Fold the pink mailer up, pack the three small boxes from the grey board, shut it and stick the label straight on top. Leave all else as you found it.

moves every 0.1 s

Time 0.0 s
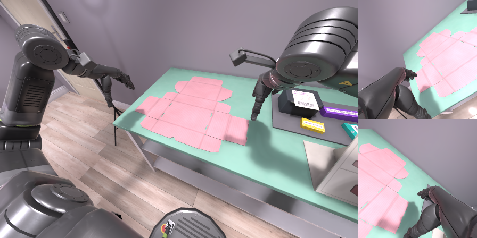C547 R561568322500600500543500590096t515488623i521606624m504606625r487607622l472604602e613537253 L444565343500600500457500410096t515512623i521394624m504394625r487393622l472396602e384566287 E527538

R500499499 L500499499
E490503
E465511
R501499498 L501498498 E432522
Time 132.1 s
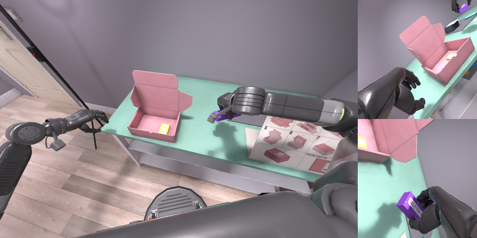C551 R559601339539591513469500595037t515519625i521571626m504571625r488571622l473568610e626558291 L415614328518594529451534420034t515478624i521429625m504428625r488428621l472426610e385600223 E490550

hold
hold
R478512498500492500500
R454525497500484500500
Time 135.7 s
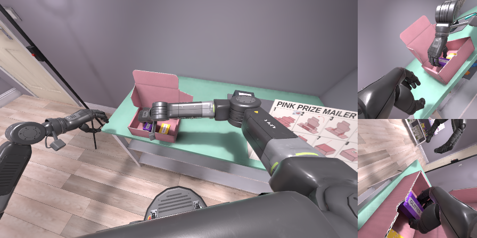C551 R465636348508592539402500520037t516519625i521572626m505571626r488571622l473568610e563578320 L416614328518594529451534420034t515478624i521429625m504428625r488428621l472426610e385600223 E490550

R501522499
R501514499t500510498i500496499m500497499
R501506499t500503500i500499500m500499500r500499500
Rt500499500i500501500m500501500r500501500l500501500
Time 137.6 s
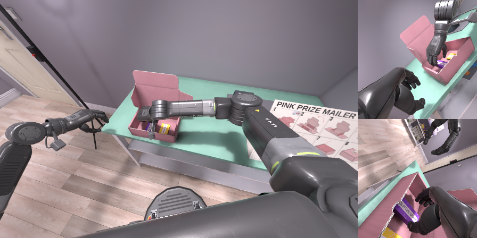C551 R465629348508591540402500520054t515512625i521582626m504582626r488582622l473584609e563575321 L416614328518594529451534420034t515478624i521429625m504428625r488428621l472426610e385600223 E490550

R520458494500495500500
R539470492499489499500
R554483490499485499500
R562492489499482499500
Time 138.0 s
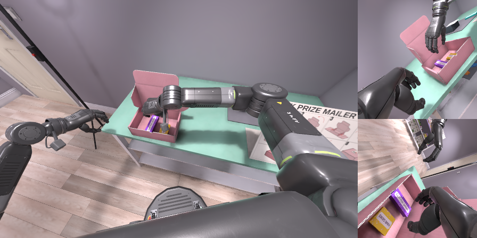C551 R479616345503591540400501507054t515512625i521582626m504582626r488582622l473584609e579566321 L416614328518594529451534420034t515478624i521429625m504428625r488428621l472426610e385600223 E490550

R565498488498481498500
R565499488498481498500e561483474
R564500487498481498500e557484470
R563499486498482498500
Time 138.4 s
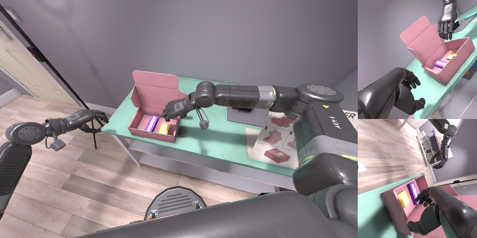C551 R504615341495592539402503480054t515512625i521582626m504582626r488582622l473584609e605560311 L415614328518594529451534420034t515478624i521429625m504428625r488428621l472426610e385600223 E490550

R562498485498482498500
R559496484498482499500
R558496482499482499500
R556494480499482498500
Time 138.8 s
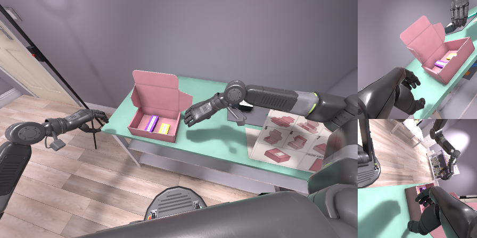C551 R529613334487593535411504455054t515512625i521582626m504582626r488582622l473584609e623558295 L415614328518594529451534420034t515478624i521429625m504428625r488428621l472426610e385600223 E490550

R554493478499482498500
R552492477499483498500
R550491476499483498500
R549490474499483497500
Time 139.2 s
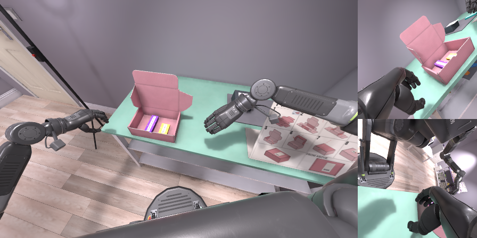C551 R550610324481593531425506434054t515512625i521582626m504582626r488582622l473584609e633555279 L415614328518594529451534420034t515478624i521429625m504428625r488428621l472426610e385600223 E490550

R548489473499484497500
R547489473499484498500
R547489473499484498500
R547489473499484497500
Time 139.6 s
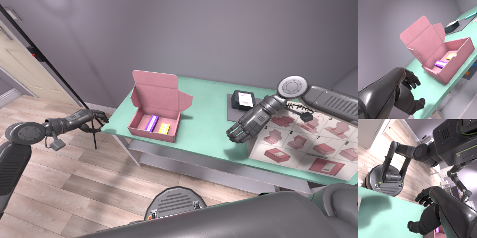C551 R569605313477594525442508419054t515512625i521582626m504582626r488582622l473584609e639551264 L415614328518594529451534420034t515478624i521429625m504428625r488428621l472426610e385600223 E490550

R546488474499484497500
R543489475499485498500
R528493484499490499500
hold
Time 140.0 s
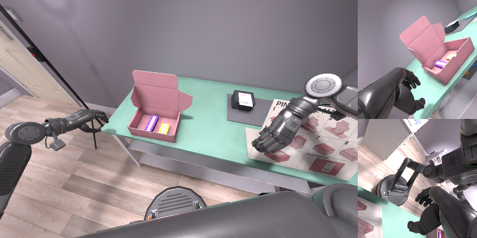C551 R585601303474594520460508409054t515512625i521582626m504582626r488582622l473584609e641548252 L415614328518594529451534420034t515478624i521429625m504428625r488428621l472426610e384600223 E490550

hold
hold
R500500501
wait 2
R500500501
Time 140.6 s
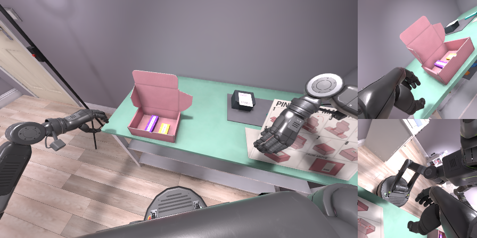C551 R586601303474595520460508409054t515512625i521582626m504582626r488582622l473584609e641548252 L415614328518594529451534420034t515478624i521429625m504428625r488428621l472426610e384600223 E490550

R500500502
hold
R499500501
hold
hold
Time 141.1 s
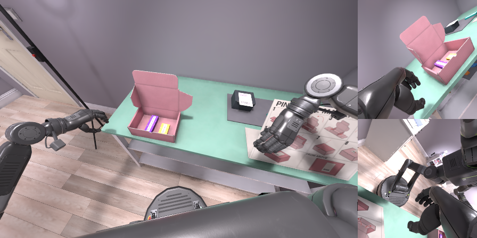C551 R586601303474595520460508409054t515512625i521582626m504582626r488582622l473584609e641548252 L415614328518594529451534420034t515478624i521429625m504428625r488428621l472426610e384600223 E490550

B500500503
B501501513
B503502527
B504504541
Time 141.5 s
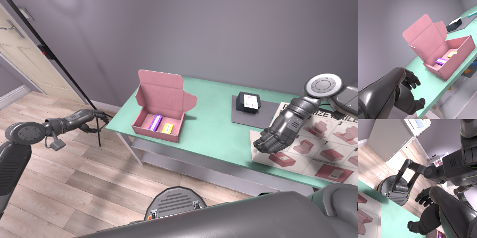C551 R586601303474595520460508409054t515512625i521582626m504582626r488582622l473584609e641548250 L415614328518594529451534420034t515478624i521429625m504428625r488428621l472426610e384600225 E490550

R499499502500500499500 B505505553
B506505562
B507506568
B507506572
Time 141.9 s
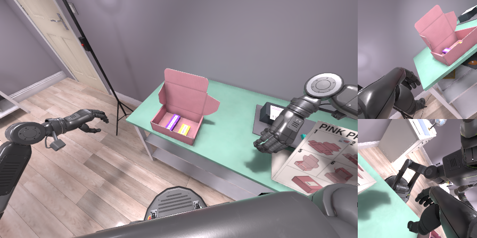C551 R586601303475595520460509409054t515512625i521582626m504582626r488582622l473584609e642548248 L415614328518594529451534420034t515478624i521429625m504428625r488428621l472426610e385600226 E490550

B507506573
B507506570
B507506566
B506505558
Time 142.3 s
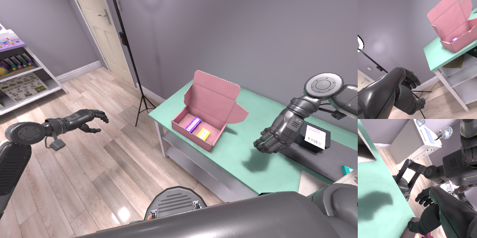C551 R586601303475595520460509409054t515512625i521582626m504582626r488582622l473584609e642548249 L415614328518594529451534420034t515478624i521429625m504428625r488428621l472426610e385600225 E490550

B504504548
B503503535
B502502522
hold
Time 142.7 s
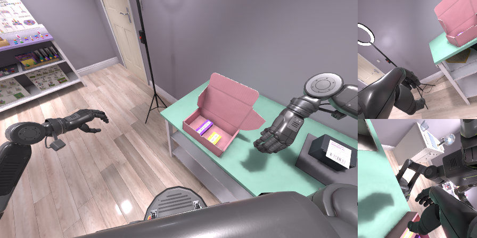C551 R586601303475595520460509409054t515512625i521582626m504582626r488582622l473584609e642548252 L415614328518594529451535420034t515478624i521429625m504428625r488428621l472426610e385600223 E490550

hold
R500499497500503500500t500499500r500501500l500501500 B500500500
R497498483499517500500i500501500
R496498470499533500500t500498500m500501500r500502500l500501500
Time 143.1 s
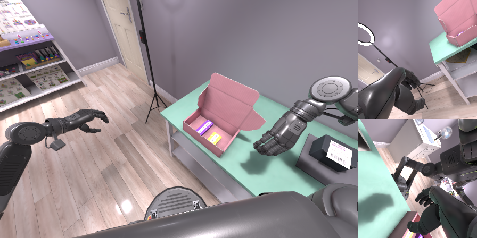C551 R586601299479595523446508416055t515512625i521582626m504582626r488582622l473585609e641547247 L415614328518594529451534420034t515478624i521429625m504428625r488428621l472426610e384600222 E490550

R506497474499542500500l500501500
R520497489499543500500i500502500m500502500r500502500l500501500
R531498503499543501500l500501500e489492454
R538500512499543501500t500498500l500501500e489494462
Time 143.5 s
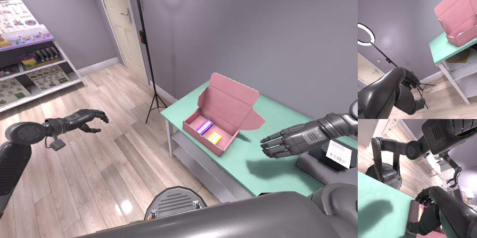C551 R596600296495595530407507464058t515511625i521584626m504584626r488584622l472586609e639542224 L415614328518594529451535420034t515478624i521429625m504428625r488428621l472426610e384600224 E490550

R541500517499542501500r500501500l500501500e491496471
R543499518499542501500i500501500m500502500r500501500l500501500
R544499518499542500500r500501500l500501500
R544500519499543500500t500498500i500502500r500502500l500501500
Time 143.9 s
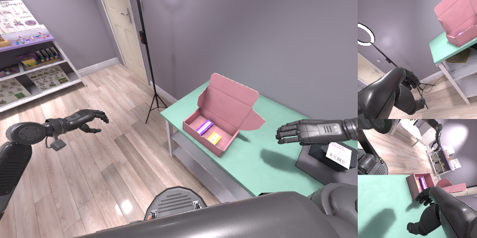C551 R615601303512596525403506525061t515509625i521585626m504585626r488585622l472588609e635539214 L415614328518594529451534420034t515478624i521429625m504428625r488428621l472426610e384600223 E490550

R544499520500542500500l500501500
R545499521500543500500i500502500m500502500r500502500l500502500
R545499520500543501500
R544499518500543501500t500498500i500502500r500501500
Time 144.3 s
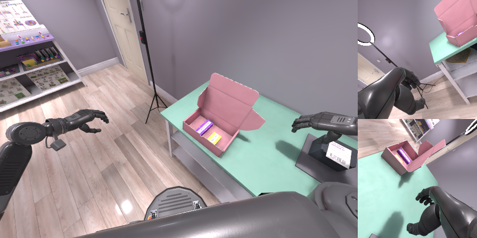C551 R632601310522596515430505571064t515508625i521586626m504587626r488587622l472590609e634533214 L415614328518594529451534420034t515478624i521429625m504428625r488428621l472426610e384600223 E490550

R543499513500542500500r500501500
R541499506500541500500m500501500r500502500l500502499
R536499497501539500500
R532499490501536500500e484452522
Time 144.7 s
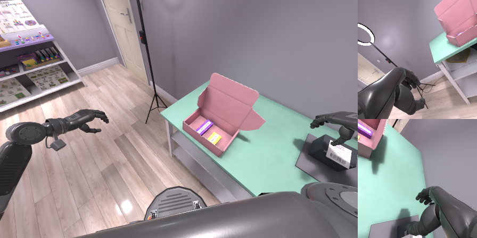C551 R651601311525597499489504599067t515506625i521588626m504588626r487589622l473588610e631519220 L415614328518594529451534420034t515478624i521429625m504428625r488428621l472426610e384600223 E490550

R528499485501534500500t500498500i500501500m500502500e483457523
R526499480500533500500e490480507
R526499476501534500500i500502500r500501500l499505499e497500491
R530500472501537500500e501508485
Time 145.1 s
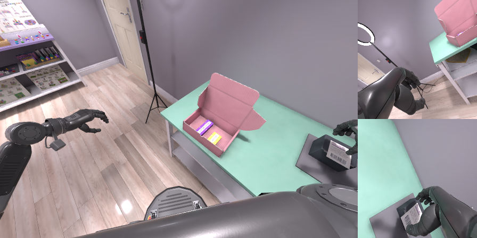C551 R663600301522597488537503593070t515504625i521589626m504589626r487590622l472590609e627508222 L415614328518594529451534420034t515478624i521429625m504428625r488428621l472426610e385600223 E490550

R534500468501541500500t500498500i500502500m500501500r500502500l500504498
R535499467501543500500l500502499
R534499467501543499500i500502500m500502500r500502500
R534499466501543499500l500499501
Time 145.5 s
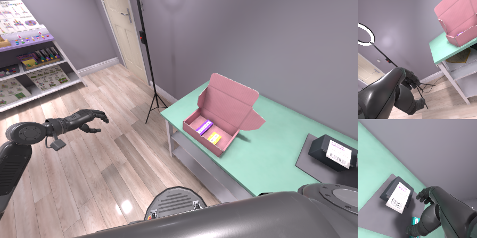C551 R678601287512597480584501555073t515503625i521591626m504591626r487592622l472593608e628511220 L415614328518594529451534420034t515478624i521429625m504428625r488428621l472426610e384600223 E490550

R535499466501543499500t500498500m500502500r500502500l501499501
R535500465500543500500l500501500
R535501465500543500500i500501500m500502500l500503499
R535504464500543499500
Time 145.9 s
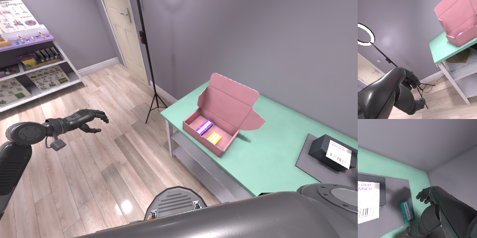C551 R692601272498598478600501495077t515501625i521592626m504593626r487593622l472594607e630513225 L415614328518594529451534420034t515478624i521429625m504428625r488428621l472426610e384600223 E490550

R534508465501543499500t500499500i500502500r500501500
R531518468501539499500
R527529472500534500500
R517542482500522500500
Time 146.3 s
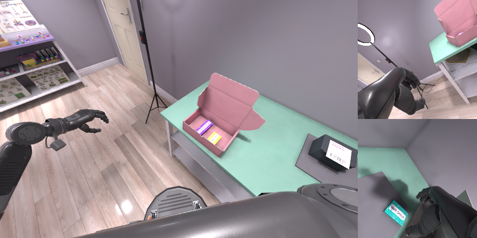C551 R704609260489598482585501448079t515500625i521594626m504593626r487594622l472595607e636523234 L415614328518594529451534420034t515478624i521429625m504428625r488428621l472426610e384600223 E490550

R506548494500509499500
R500534500
R498512501
hold
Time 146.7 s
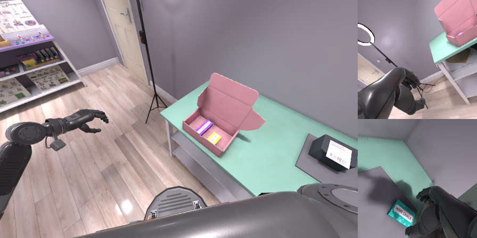C551 R705622258488598484581500441079t515500625i521594626m504593626r487594622l472595607e639531239 L415614328518594529451534420034t515478624i521429625m504428625r488428621l472426610e384600223 E490550

hold
hold
hold
hold
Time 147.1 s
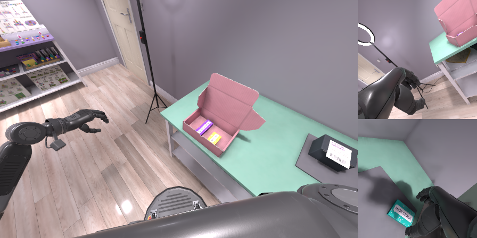C551 R706622258488598483581500441079t515500625i521594626m504593626r487594622l472595607e639531240 L415614328518594529451534420034t515478624i521429625m504428625r488428621l472426610e384600223 E490550

R498498502
hold
hold
hold
R498512499
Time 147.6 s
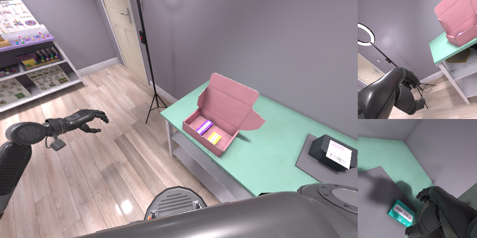C551 R705622258488598483581500441079t515500625i521594626m504593626r487594622l472595607e639531239 L415614328518594529451534420034t515478624i521429625m504428625r488428621l472426610e384600223 E490550

R498524497i500499500
R498530496t500502500i499500500m500499500
R498527497t500500499m500498500r500499500l500498501
R498522499t500503500i500497500m500497500r500497500
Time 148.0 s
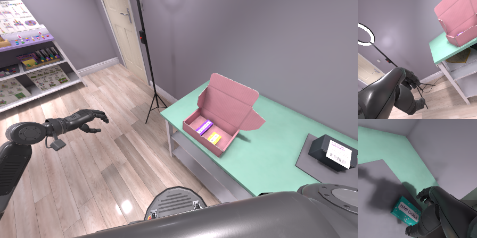C551 R705634256488598483581500441077t515501625i521594626m504593626r487594622l472595607e640536243 L415614328518594529451534420034t515478624i521429625m504428625r488428621l472426610e384600223 E490550

R499516500t500501500i500499500m500499500r500495500l500496502
R498513500t500507501i500496500m500498500
R499511500t500504500i500498500m500497500
R499506500i500497500
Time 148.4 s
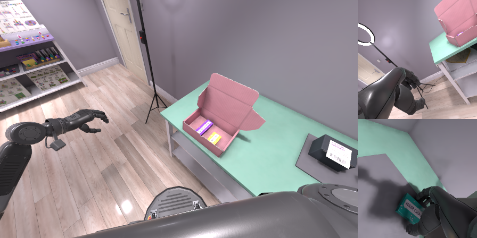C551 R705640256488598483581500441069t515506625i521590626m504590626r487589622l472591609e641540247 L415614328518594529451534420034t515478624i521429625m504428625r488428621l472426610e384600223 E490550

Rt500498500i500501500m500499500
Rt500503500i500498500m500498500
Rt500506500i500496500m500497500r500495500l500495501
Rt500510500i500495500
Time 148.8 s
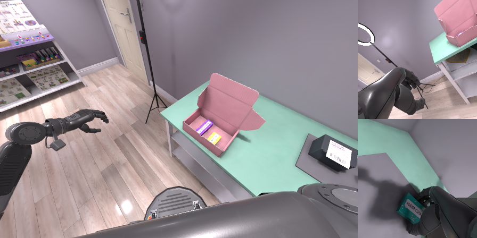C551 R705641256488598483581500441064t515508625i521588626m504587626r487588622l472589609e641540247 L415614328518594529451534420034t515478624i521429625m504428625r488428621l472426610e384600223 E490550

Rt500509499i500494499m500496499r500495500l500495500
Rt500509499i500494500m500495499r500495500l500496500
Rt500508499i500493500m500494500r500494500l500495500
Rt500508499i500493500m500493500r500493500l500494500
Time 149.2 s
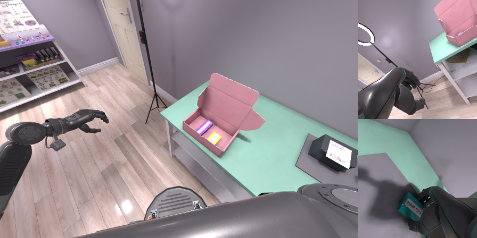C551 R705641256488598483581500441052t516516624i521583626m504583625r487581622l472582610e641540247 L415614328518594529451534420034t515478624i521429625m504428625r488428621l472426610e384600223 E490550

R499497501t500509499i500493500r500499500
R499488501t500510498i500493499r500499499l500496500
R499476501t500511498r500499499
R499464500
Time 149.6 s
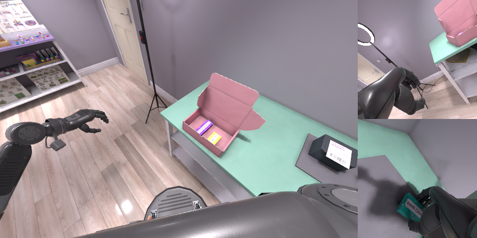C551 R705637256488598483581500442051t516515624i521581625m504581626r487579621l472577610e640537245 L415614328518594529451534420034t515478624i521429625m504428625r488428621l472426610e384600223 E490550

R499460500t500511499r500499500
R499473500
R499489501
hold
